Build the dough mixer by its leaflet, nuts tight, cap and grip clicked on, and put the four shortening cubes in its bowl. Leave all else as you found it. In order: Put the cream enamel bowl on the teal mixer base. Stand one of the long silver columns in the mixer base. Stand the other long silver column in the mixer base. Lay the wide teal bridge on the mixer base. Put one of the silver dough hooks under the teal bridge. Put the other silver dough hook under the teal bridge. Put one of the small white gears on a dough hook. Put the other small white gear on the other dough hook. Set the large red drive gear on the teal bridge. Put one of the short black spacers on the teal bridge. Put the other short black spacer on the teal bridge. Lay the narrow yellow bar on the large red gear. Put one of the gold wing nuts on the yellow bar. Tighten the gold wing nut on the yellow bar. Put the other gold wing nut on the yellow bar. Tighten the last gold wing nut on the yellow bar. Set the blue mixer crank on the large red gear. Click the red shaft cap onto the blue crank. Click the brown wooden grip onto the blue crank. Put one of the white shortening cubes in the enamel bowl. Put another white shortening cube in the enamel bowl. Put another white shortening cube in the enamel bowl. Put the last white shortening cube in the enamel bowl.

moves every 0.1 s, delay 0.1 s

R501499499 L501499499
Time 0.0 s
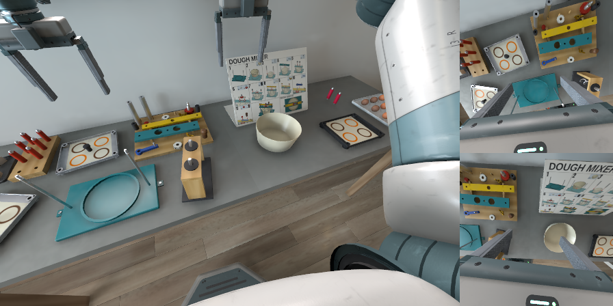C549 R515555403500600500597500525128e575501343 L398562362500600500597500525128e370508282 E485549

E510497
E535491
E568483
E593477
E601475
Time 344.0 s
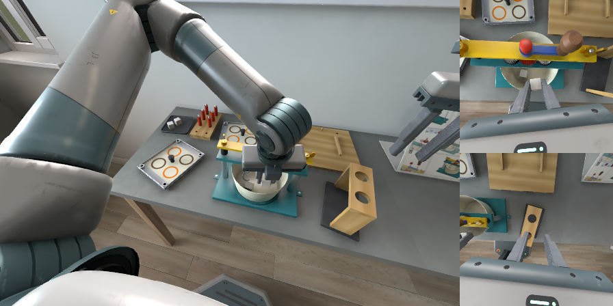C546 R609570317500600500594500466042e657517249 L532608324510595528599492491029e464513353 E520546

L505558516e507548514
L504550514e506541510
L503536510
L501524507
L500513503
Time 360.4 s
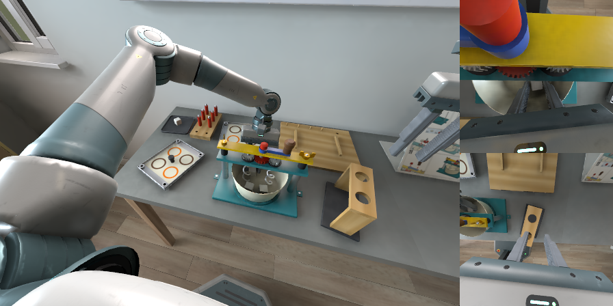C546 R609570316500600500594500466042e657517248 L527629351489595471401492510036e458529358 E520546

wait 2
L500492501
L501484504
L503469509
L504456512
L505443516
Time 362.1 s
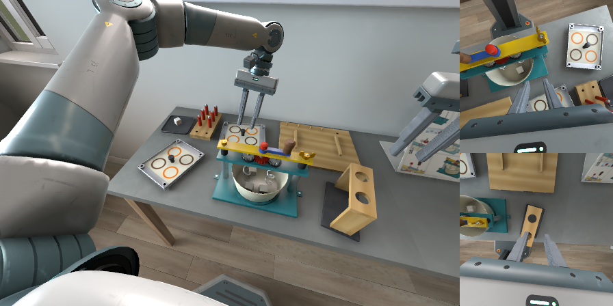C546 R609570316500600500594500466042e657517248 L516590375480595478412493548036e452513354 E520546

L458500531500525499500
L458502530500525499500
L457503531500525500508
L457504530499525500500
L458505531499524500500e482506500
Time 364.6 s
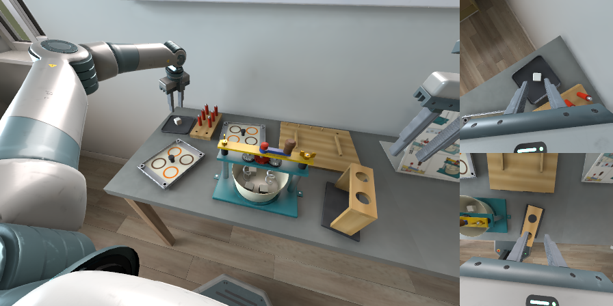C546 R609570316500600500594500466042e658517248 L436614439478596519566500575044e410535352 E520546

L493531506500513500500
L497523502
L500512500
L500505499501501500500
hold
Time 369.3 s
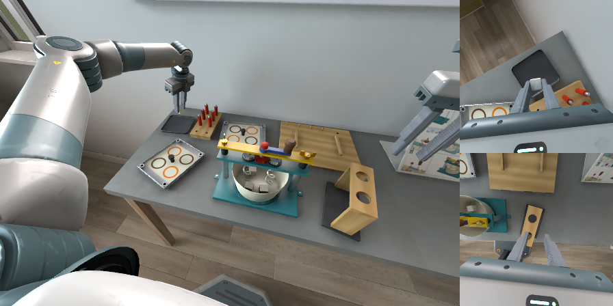C546 R609570316500600500594500466042e657517248 L447609431474595514550501587029e415530353 E520546

L547479463499475500500
L547482463498476500500e531488507
L548484463498476500500e533487506
L549485463498476500500
L549485463499476500500
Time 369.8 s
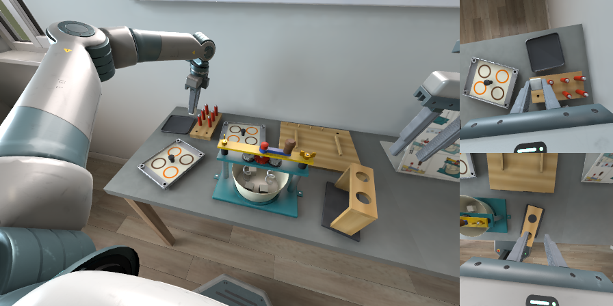C546 R609570316500600500594500466042e658517248 L467602416471596503517503598029e426524355 E520546

L549486462499476500500
L549486462499475500500
L549486462499475500500
L549486463499475500500
L549486463499476500500
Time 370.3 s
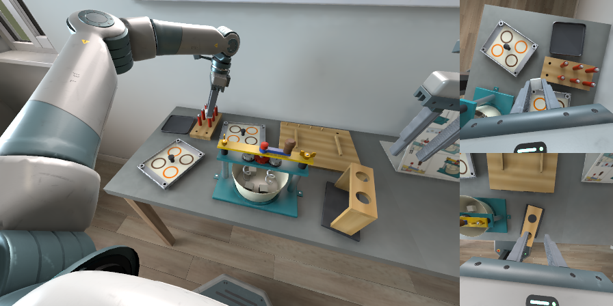C546 R609570316500600500594500466042e657517248 L487596401471595491482504598029e438521356 E520546

L550486463499476499500e533492501
L550486463499476499500
L550487463499476499500
L550489463498476499500
L550491462498476499500
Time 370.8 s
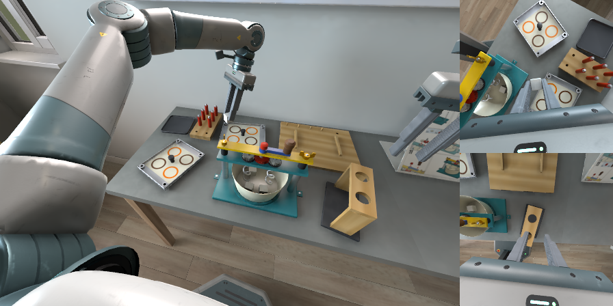C546 R609570316500600500594500466042e657517248 L508591386477595481449505586029e450518356 E520546

L550493462499475499500
L549497461499475499500
L549500461499476499500e525496496
L548505460499476499500
L546510460499476499500
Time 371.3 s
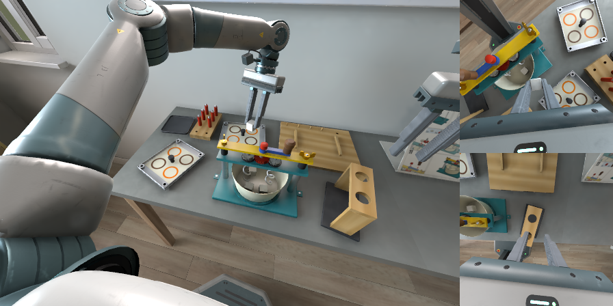C546 R609570316500600500594500466042e657517248 L529590370486595473423507563029e460516354 E520546

L538519463500477498500
L529528467500479498500
L516540472500485499500
L506550476499491499500
L499557479
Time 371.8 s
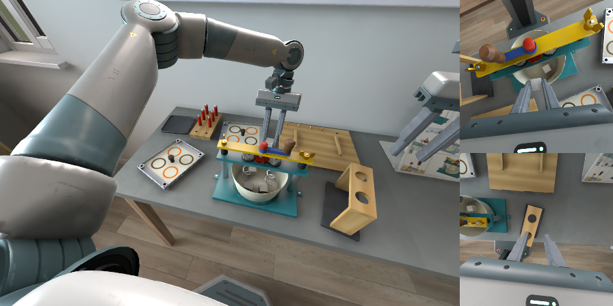C546 R609570316500600500594500466042e657517248 L541603356494595470409507541029e464520355 E520546

L496560480
L496556481
L496548483e504523504
L497535487e505518503
L498524492e504513502
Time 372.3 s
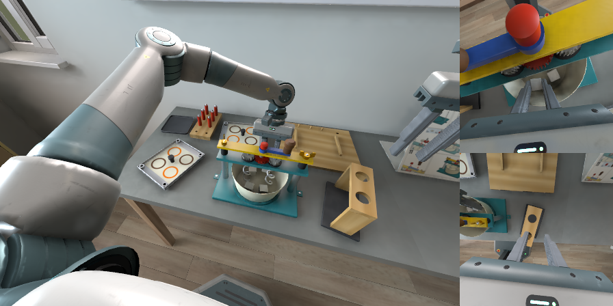C546 R609570316500600500594500466042e657517248 L540625349495595470409508540029e464530358 E520546

L498513495
hold
hold
hold
hold
L499499500500500500510
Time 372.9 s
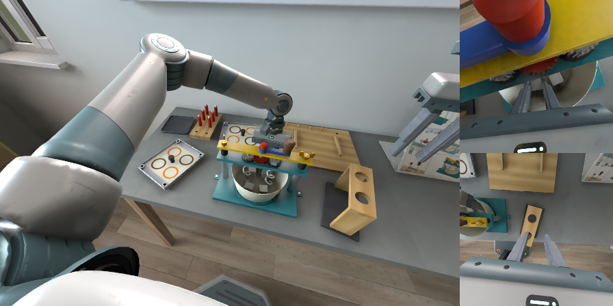C546 R609570316500600500594500466042e657518248 L540629348495595470409508540029e464532358 E520546

L499499500500500500507
hold
L499499499
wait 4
L497500500
hold
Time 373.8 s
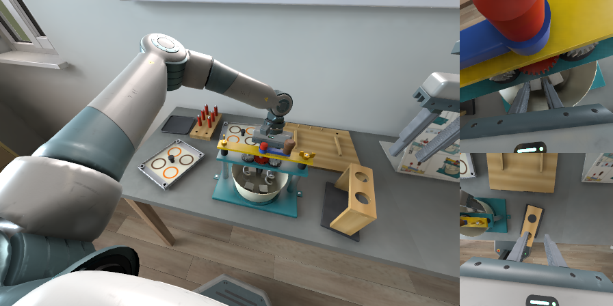C546 R609570316500600500594500466042e657518248 L540629348495595470409508540036e464532358 E520546

hold
hold
hold
L499493501
L500485504
L501470509
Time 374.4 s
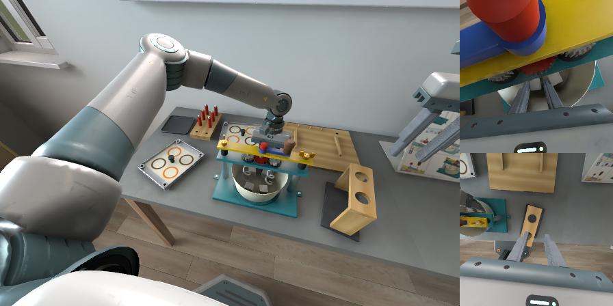C546 R609570316500600500594500466042e657517248 L539628349495595470409508540036e464532358 E520546

L501456513
L501444516
L501437518
L502433520
L502431520500500500528
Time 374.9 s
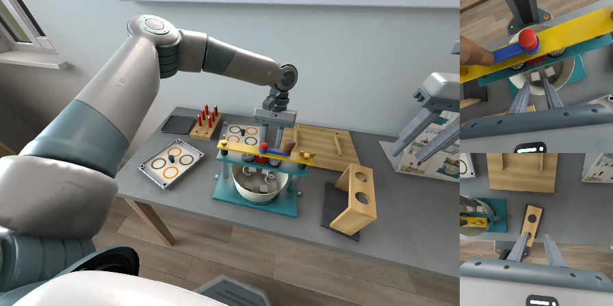C546 R609570316500600500594500466042e657518248 L540606356496595470409508540036e463521356 E520546

L502432520e508473490
L502433519e511473489
L501440517e512477489
L501448514
L500462511
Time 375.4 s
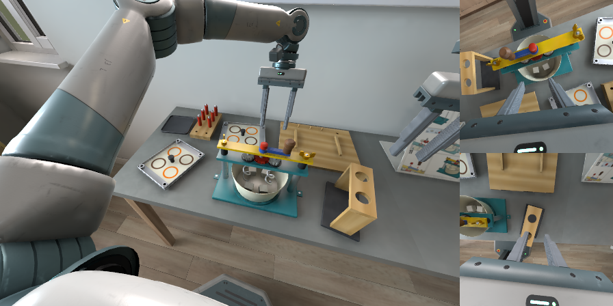C546 R609570316500600500594500465042e657517248 L542580364496595470409508540064e465510352 E520546

L500474507
L499487504
hold
hold
hold
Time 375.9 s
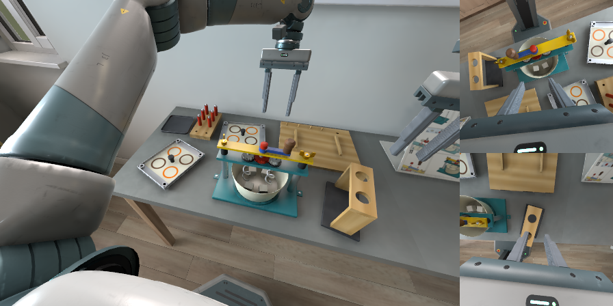C546 R609570316500600500594500466042e657517248 L542573366495595470409508540064e467508350 E520546

L498499499
hold
hold
hold
hold
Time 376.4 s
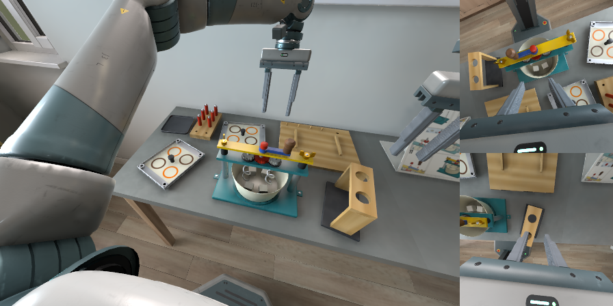C546 R609570316500600500594500466042e657517248 L542573366495595470409508540064e467508350 E520546

hold
hold
hold
hold
hold
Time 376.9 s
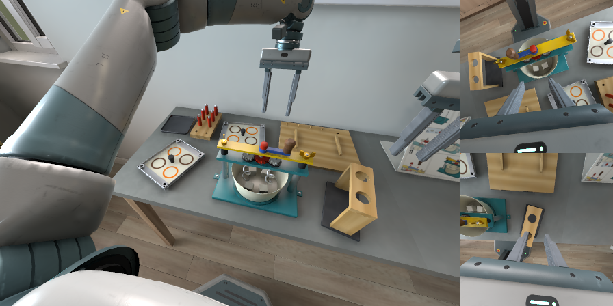C546 R609570316500600500594500466042e657517248 L542573366495595470409508540064e467508350 E520546

done
